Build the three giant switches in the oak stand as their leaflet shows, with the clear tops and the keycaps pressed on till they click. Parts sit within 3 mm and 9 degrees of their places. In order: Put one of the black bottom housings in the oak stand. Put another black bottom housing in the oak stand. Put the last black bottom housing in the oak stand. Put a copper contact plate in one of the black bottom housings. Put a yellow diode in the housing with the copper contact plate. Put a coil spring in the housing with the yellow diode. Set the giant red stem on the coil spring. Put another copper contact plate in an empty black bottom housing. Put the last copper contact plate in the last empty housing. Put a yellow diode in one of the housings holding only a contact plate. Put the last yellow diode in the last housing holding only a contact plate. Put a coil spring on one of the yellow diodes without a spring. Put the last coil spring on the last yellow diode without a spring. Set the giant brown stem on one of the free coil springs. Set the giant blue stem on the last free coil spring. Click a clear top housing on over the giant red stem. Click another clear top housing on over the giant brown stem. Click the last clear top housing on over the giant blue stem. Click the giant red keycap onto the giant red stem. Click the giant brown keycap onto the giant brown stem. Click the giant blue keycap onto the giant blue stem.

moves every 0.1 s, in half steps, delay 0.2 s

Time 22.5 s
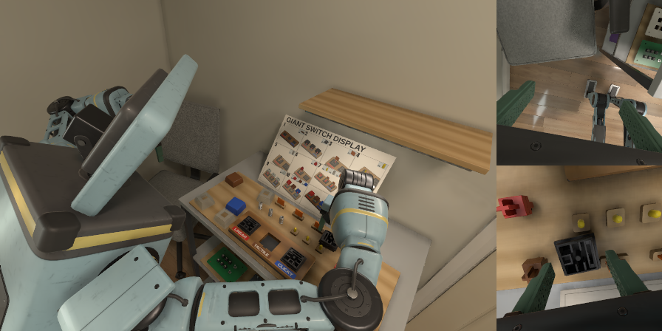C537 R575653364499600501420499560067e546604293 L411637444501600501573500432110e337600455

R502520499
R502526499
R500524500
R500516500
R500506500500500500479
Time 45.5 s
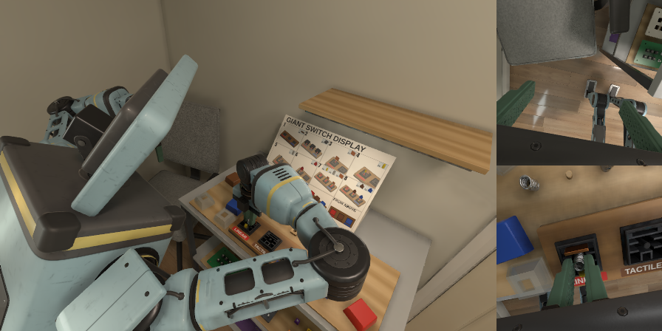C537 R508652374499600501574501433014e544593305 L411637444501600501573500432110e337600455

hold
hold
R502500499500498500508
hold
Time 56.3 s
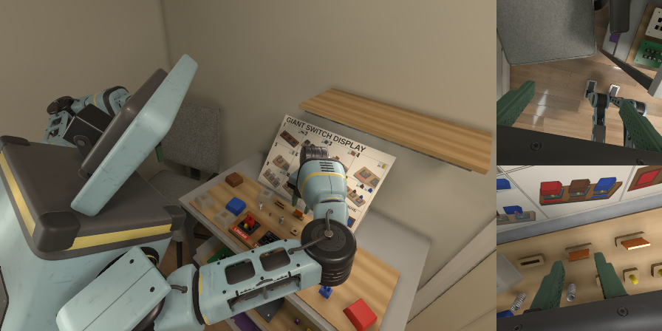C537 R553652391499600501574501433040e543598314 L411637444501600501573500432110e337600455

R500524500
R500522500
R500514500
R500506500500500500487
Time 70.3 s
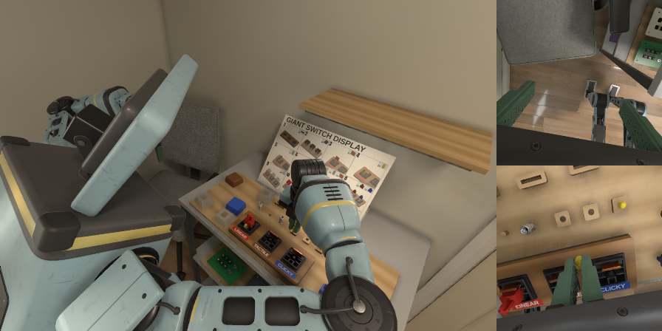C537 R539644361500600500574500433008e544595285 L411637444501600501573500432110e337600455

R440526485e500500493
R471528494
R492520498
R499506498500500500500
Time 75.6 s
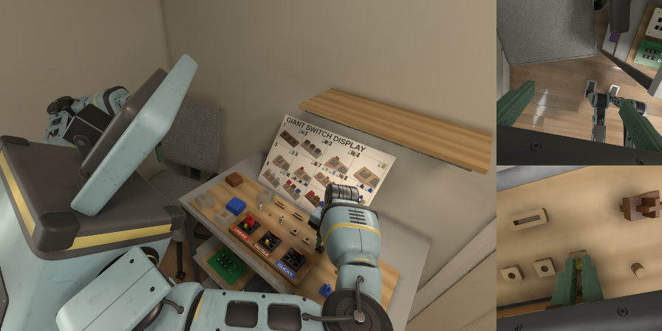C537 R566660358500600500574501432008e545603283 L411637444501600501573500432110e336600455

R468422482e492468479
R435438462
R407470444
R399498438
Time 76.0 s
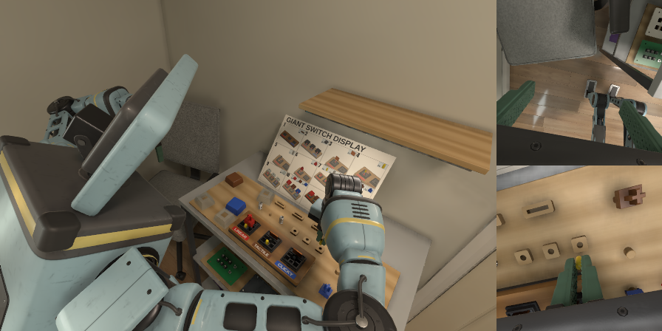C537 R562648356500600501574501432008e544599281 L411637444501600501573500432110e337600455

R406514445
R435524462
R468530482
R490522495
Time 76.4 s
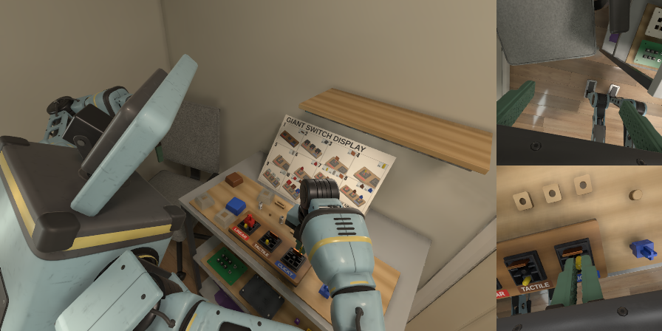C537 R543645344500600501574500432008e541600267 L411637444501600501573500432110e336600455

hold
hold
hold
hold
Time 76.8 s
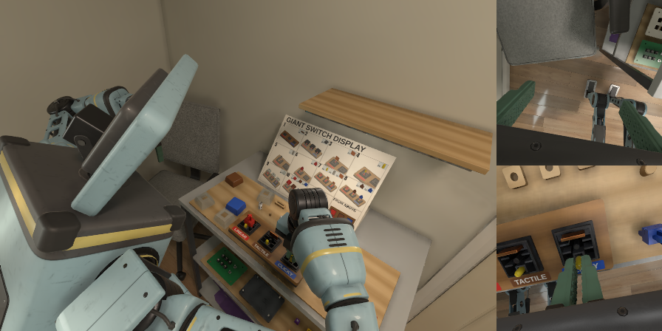C537 R538649342500600501574501432008e541602265 L411637444501600501573500432110e337600455

R500502500
R500506500
R500510500
R500510500
R500510500
R500510500
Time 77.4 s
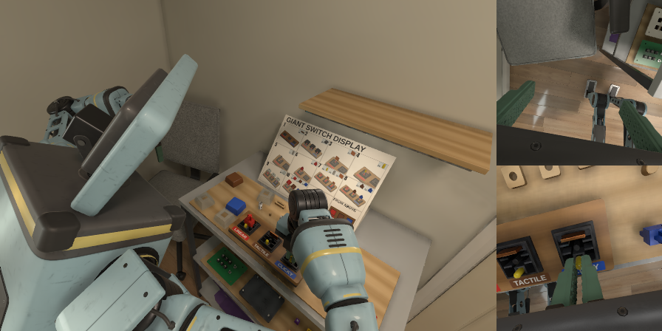C537 R538651342500600501574501432008e541603265 L411637444501600501573500432110e337600455

R500512500
R500508500
R500504500
hold
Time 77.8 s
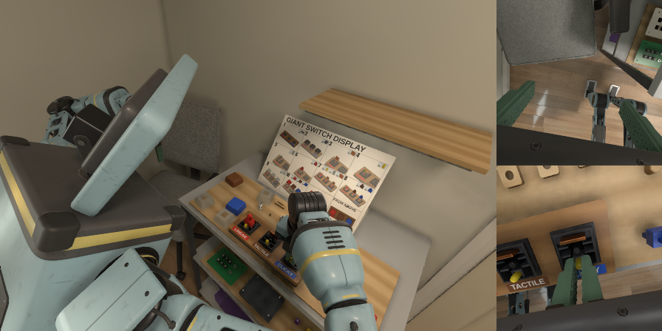C537 R538653342500600500574501432008e541603265 L411637444501600501573500432110e337600455

hold
R500500500500498500508
hold
hold
hold
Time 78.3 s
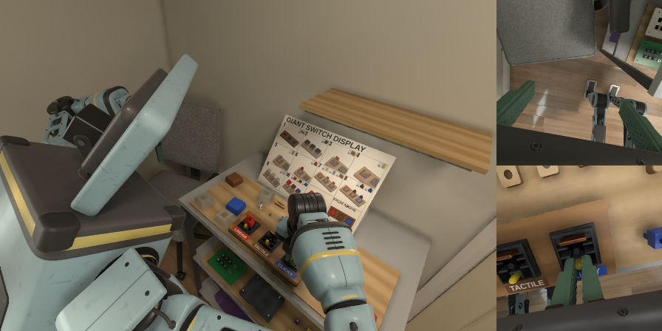C537 R538653342500600500574501433015e541604264 L411637444501600501573500432110e337600455

R500498500
R500484500e498488501
R499470503
R496464512
R490470530500500500509
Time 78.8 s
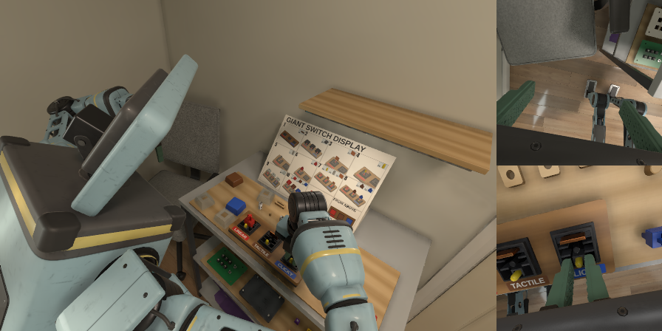C537 R538651342500600501574501433016e541603264 L411637444501600501573500432110e337600455

R478482565
R467494600
R461500620e515466624
R459500625
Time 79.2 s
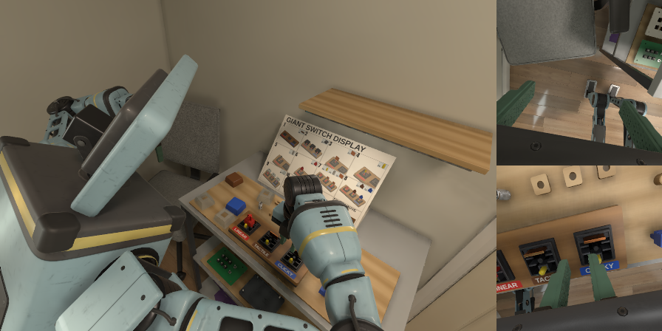C537 R535646352500600501574501433025e542599272 L411637444501600501573500432110e337600455

R460500623
R460502623
R461512620e478490621
R463522612
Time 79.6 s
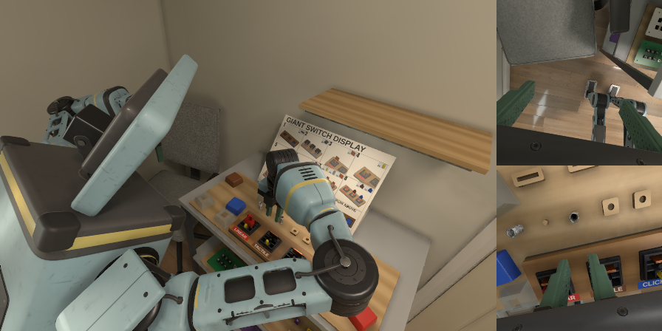C537 R526646378499600500574501433025e544593299 L411637444501600501573500432110e337600455

R474530581
R486530546
R497520518
hold
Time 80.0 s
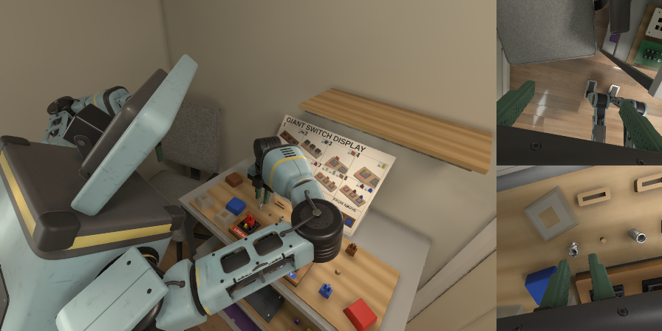C537 R519651399499600500574501433025e539593322 L411637444501600501573500432110e337600455

hold
R500500500
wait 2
R500510500
R500520500500502500500
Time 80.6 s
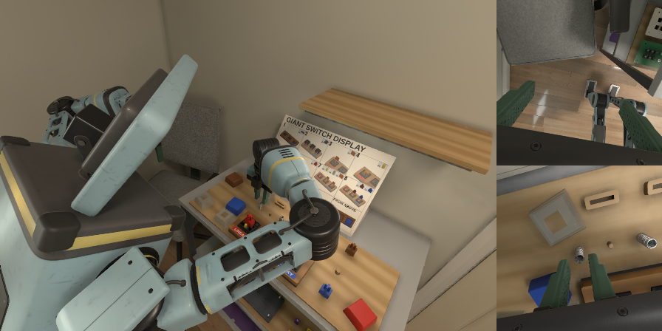C537 R519653400499600501574501433025e539594325 L411637444501600501573500432110e337600455

R502524499
R502520499
R500512500
R500504500500500500487
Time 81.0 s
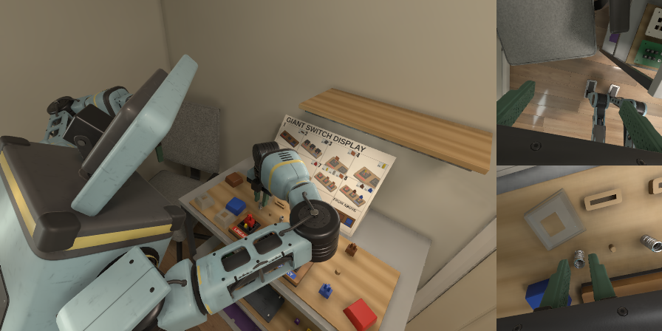C537 R519656400499600501574501432025e539596325 L411637444501600501573500432110e337600455

hold
R500500500
hold
hold
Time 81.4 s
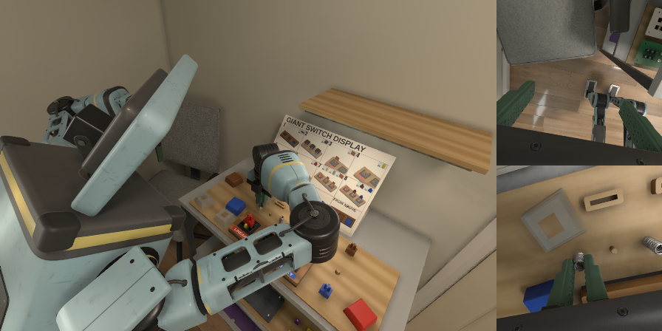C537 R519657400499600501574501432014e539597325 L411637444501600501573500432110e337600455

R500488500500500500497
R500472500
R500446500e495472499
R500428496e493460492
R502436473
R507460446
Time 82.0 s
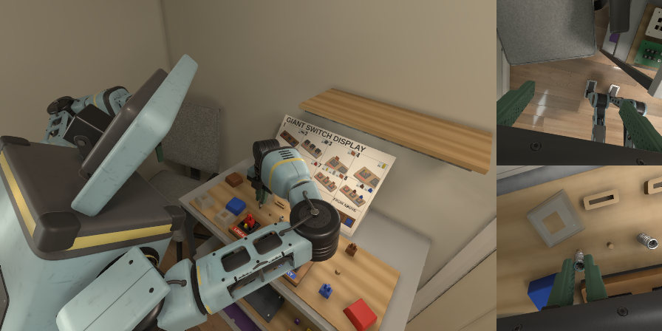C537 R519652400499600500574501432014e539594324 L411637444501600501573500432110e337600455

R514482415
R516494392
R518500379498498501500
R517502382e512508385
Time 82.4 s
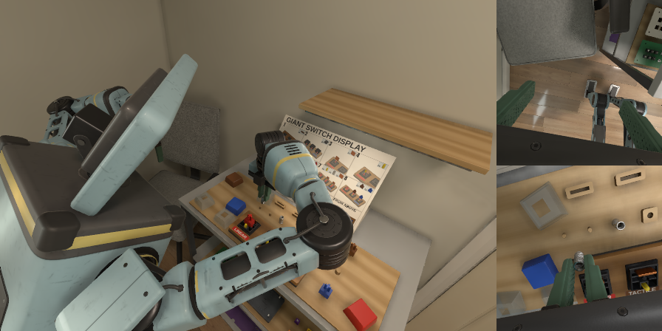C537 R521642389499600501574501432014e541590314 L411637444501600500573500432110e336600455

R514510400
R510518424
R505524457
R502526485
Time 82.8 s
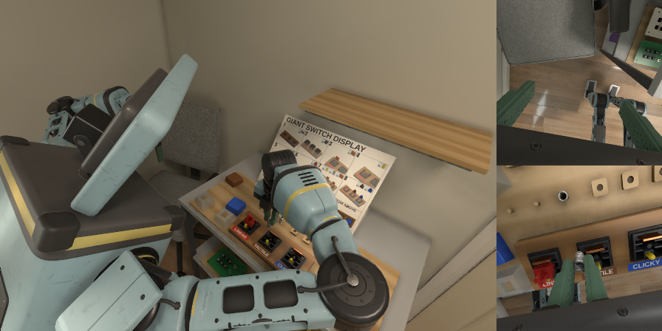C537 R524642365499600501574501433014e544592290 L411637444501600500573500432110e336600455

R501516497
R500506500
hold
hold
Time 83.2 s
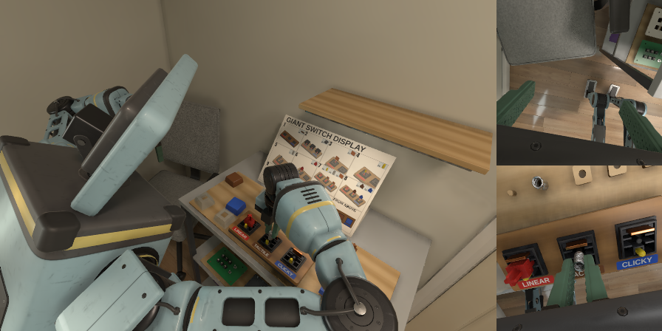C537 R525647360499600500574501433014e544595284 L411637444501600500573500432110e336600455

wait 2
R500502500
R501504502
R501508502
R500510500
R499510498
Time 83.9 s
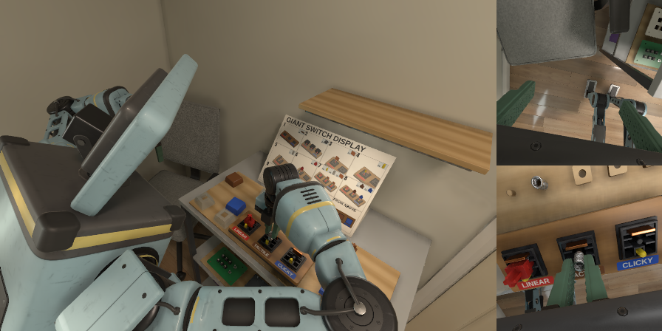C537 R525647360499600500574501433014e544595285 L411637444501600501573500432110e336600455

R500508500
R500508500
R500510500
R500510500
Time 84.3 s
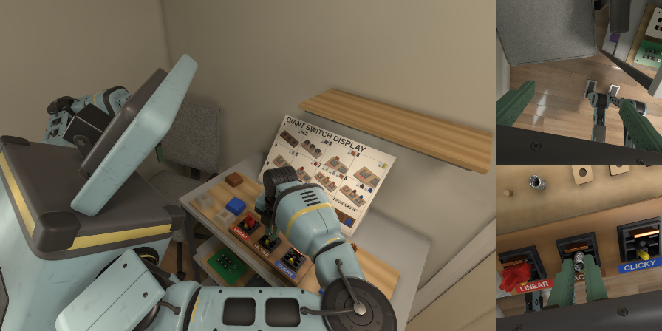C537 R525649360499600500574501433014e545596285 L411637444501600501573500432110e337600455

R500510500
R500510500
R500510500
R500510500
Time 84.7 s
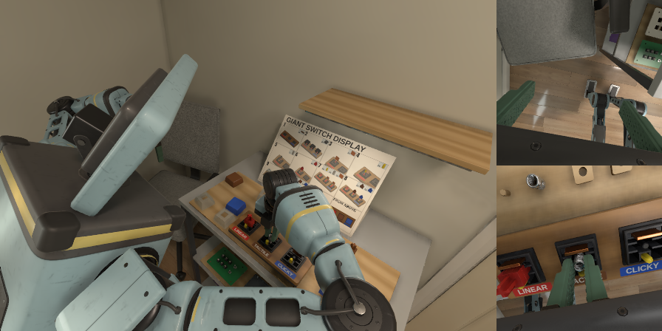C537 R525651360499600500574501433014e545597285 L411637444501600501573500432110e336600455

hold
R500502500
hold
hold
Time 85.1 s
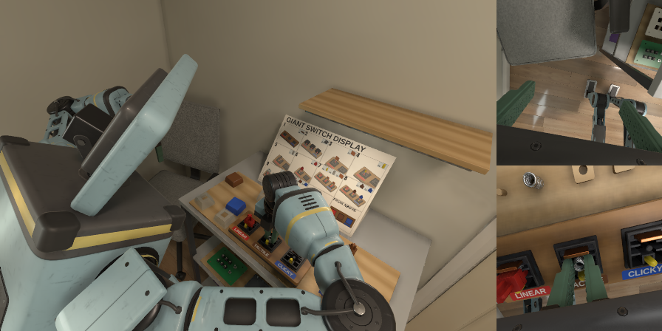C537 R525653360499600500574501433014e545598285 L411637444501600501573500432110e336600455

R500502500500500500508
hold
R500500500
hold
R500492500
R500478500
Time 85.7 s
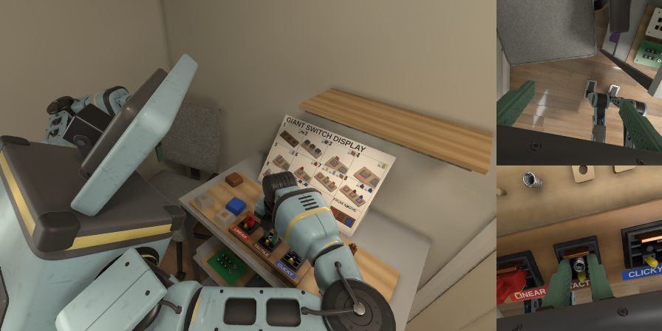C537 R525653360499600500574501433022e545598285 L411637444501600501573500432110e336600455

R501472502
R502474508
R514484527500500500503e499484522
R530492557
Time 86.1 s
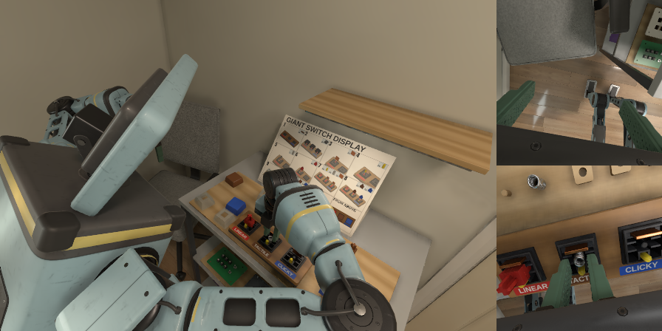C537 R525650360499600500574501433022e545597285 L411637444501600501573500432110e336600455

R541502583
R548512597
R542518584
R529524555e495504550
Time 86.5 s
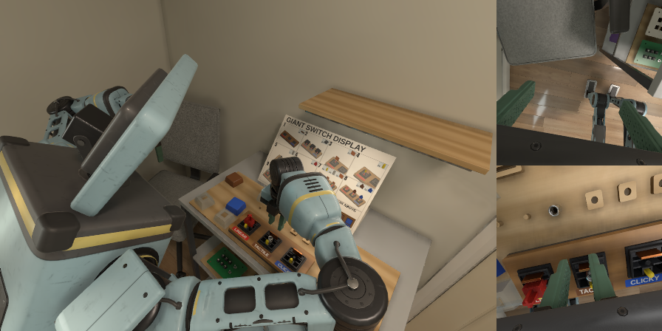C537 R530648371499600500574501433025e545595294 L411637444501600501573500432110e337600455

R514522527
R505512509
hold
hold
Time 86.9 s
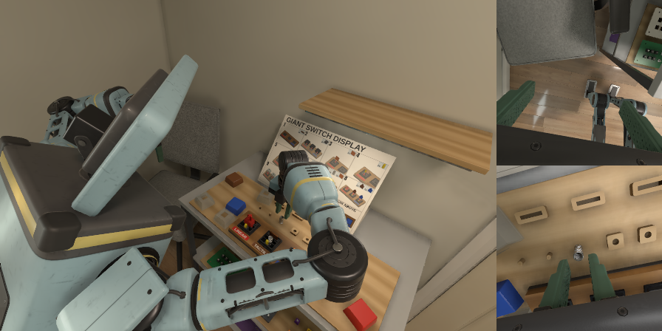C537 R537652383499600500574501433025e544596306 L411637444501600501573500432110e337600455

R500500500
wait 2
R500510500
R500518500
R500522500
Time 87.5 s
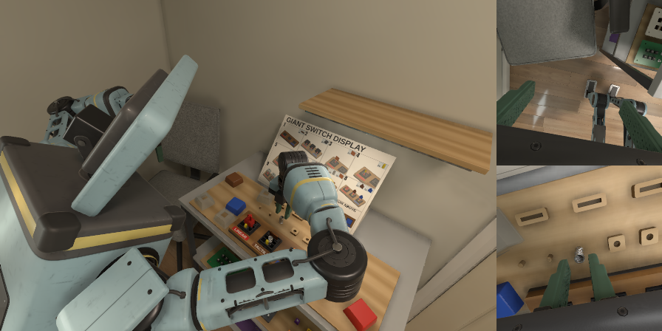C537 R537653384499600500574501433025e544596306 L411637444501600501573500432110e337600455

R500520500
R500514500
R500506500
hold
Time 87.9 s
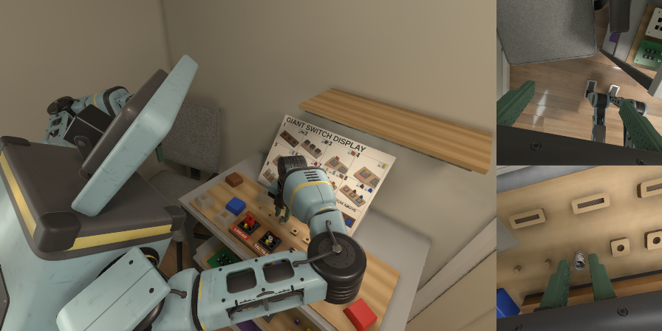C537 R537657384499600500574501433025e544598307 L411637444501600501573500432110e337600455

R500500500500502500487
hold
hold
hold
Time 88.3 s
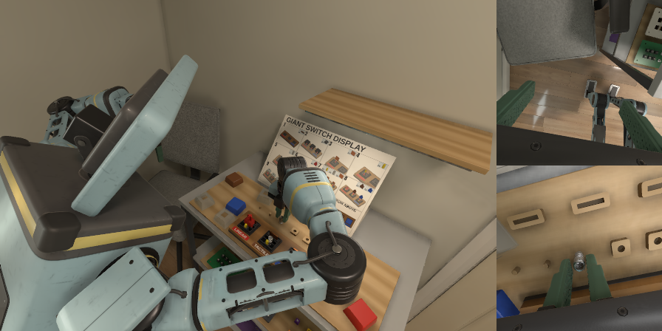C537 R537657384499600500574501432014e544598307 L411637444501600501573500432110e337600455

R500498500
R500490500500500500497
R500476500
R499450498
R499430491
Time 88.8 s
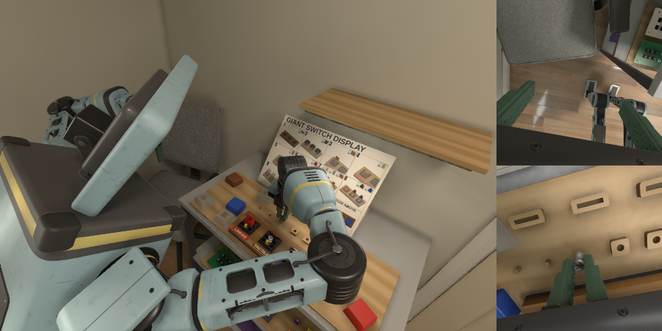C537 R537656384499600500574501432014e544598307 L411637444501600501573500432110e337600455

R504434467e497468469
R507454439
R510478412
R513494394500498500500
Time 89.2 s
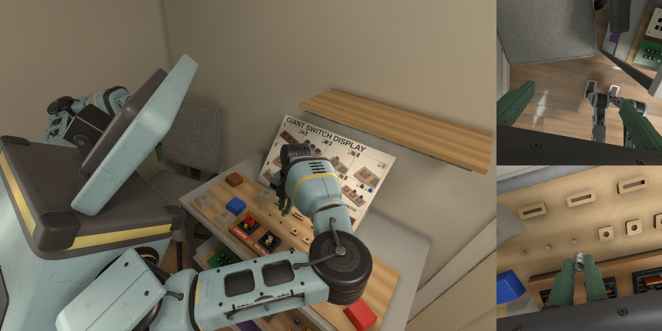C537 R537643379499600500574501432014e544593304 L411637444501600501573500432110e337600455

R513500387
R511502391
R509510410
R507518435
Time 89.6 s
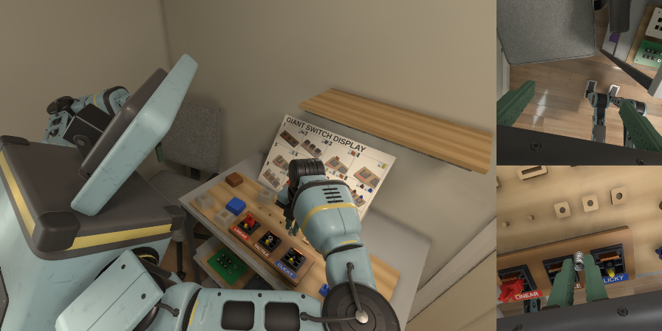C537 R540642357500600501574501433014e544595282 L411637444501600500573500432110e336600455

R504524465
R502524487
R502516499
R500506500
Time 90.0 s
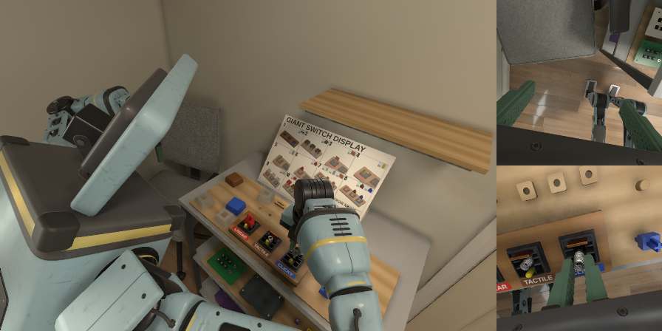C537 R541645345500600501574501433014e542600268 L411637444501600501573500432110e336600455

hold
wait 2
R501500502
R501502502
R500506500
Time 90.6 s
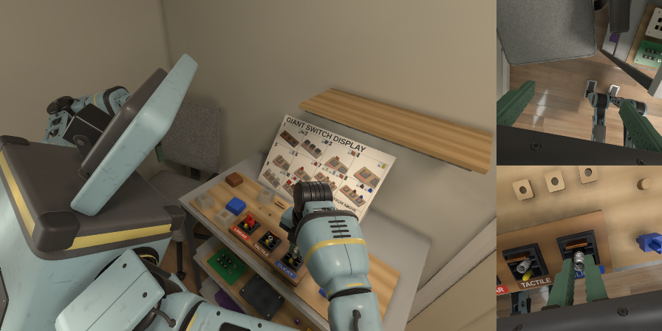C537 R541647345500600500574501433014e542601268 L411637444501600501573500432110e336600455

R500508500
R500508500
R500510500
R500510500
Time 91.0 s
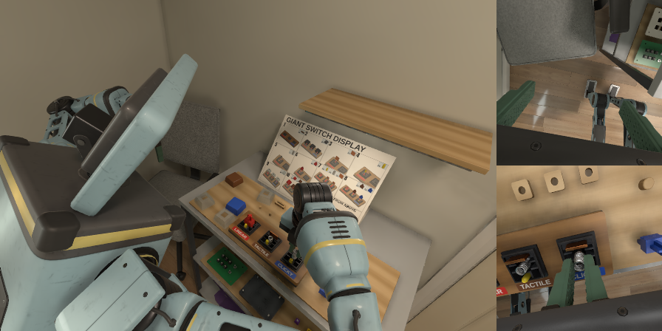C537 R541648345500600500574501433014e542601268 L411637444501600501573500432110e336600455

R500510500
R500510500
R500510500e498492501
R500508500e499496498
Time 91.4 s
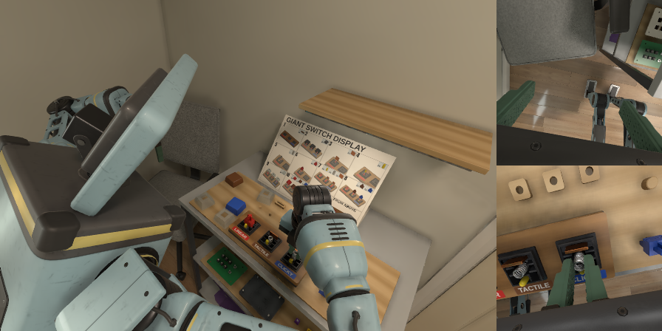C537 R541650345500600500574501433014e542602268 L411637444501600501573500432110e336600455

R500508500e500502500
R500510500
R500510500
R500508500
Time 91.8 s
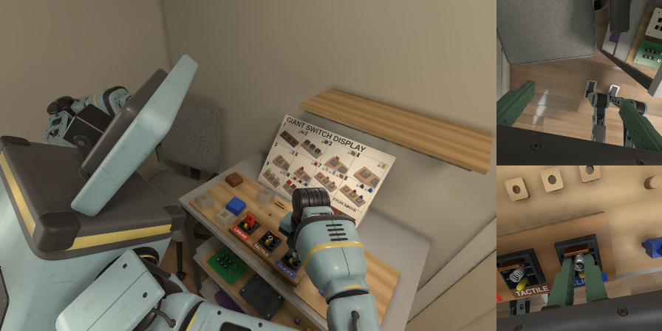C537 R541652345500600500574501433014e542602267 L411637444501600501573500432110e337600455

hold
hold
R500500500500500500508
hold
hold
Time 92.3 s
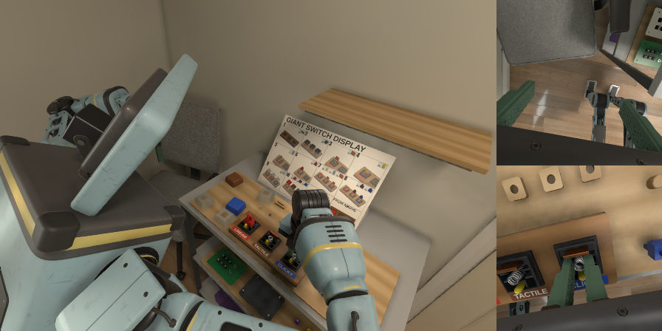C537 R541653345500600500574501433014e542602267 L411637444501600501573500432110e337600455

hold
R500498500
R500486500
R503472501
R514472503
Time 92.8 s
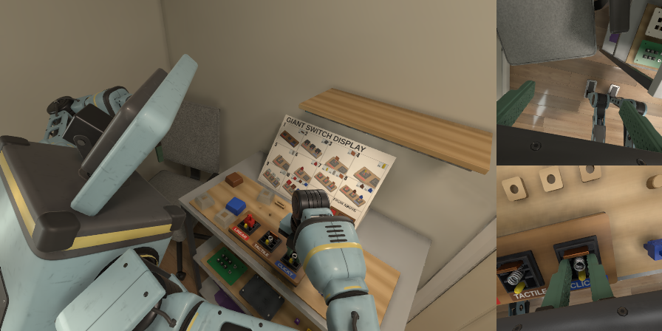C537 R541653345500600500574501433022e542602267 L411637444501600501573500432110e336600455

R533480508500500500515
R569492514
R604498521
R623502526e511490549
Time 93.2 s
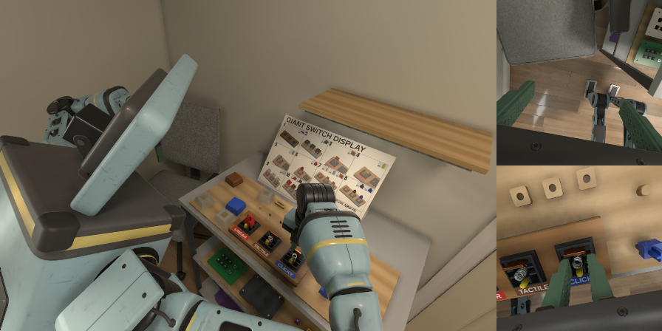C537 R545648346500600501574501433025e542601269 L411637444501600501573500432110e336600455

R627502528
R627498528
R618498524
R586500518
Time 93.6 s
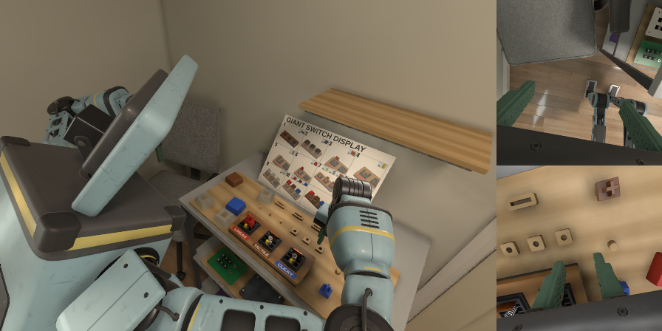C537 R569648351499600500574501433037e544599278 L411637444501600501573500432110e337600455

R551502511
R522500505
R507500500
hold
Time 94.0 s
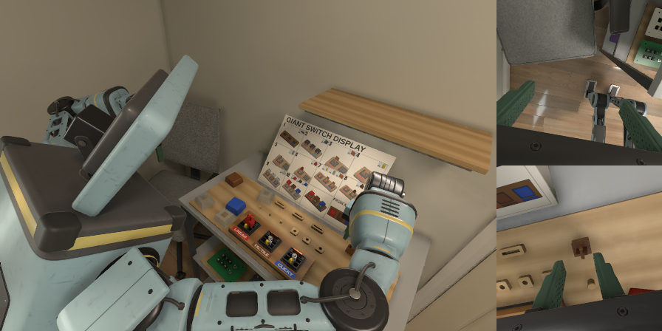C537 R587648355499600500574501433037e546599290 L411637444501600501573500432110e337600455

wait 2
R500502500
R500504500
hold
R500506500
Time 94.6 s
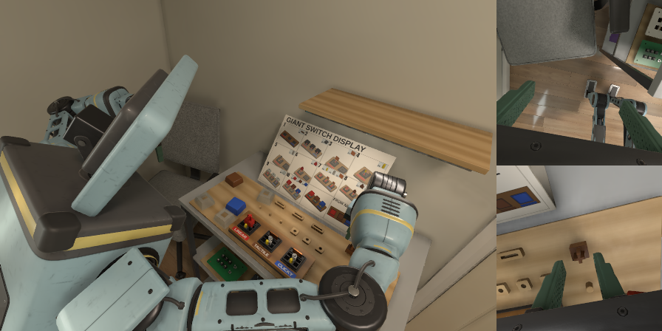C537 R588648355500600500574500433037e546600291 L411637444501600501573500432110e337600455

R500514500
R500524500
R500534500e501506497
R500540500
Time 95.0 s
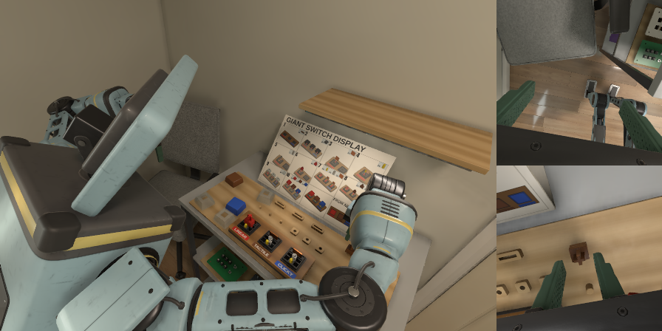C537 R588650355500600500574500433037e546600290 L411637444501600501573500432110e337600455

R500536500
R500528500
R500514500
R500504500500500500486
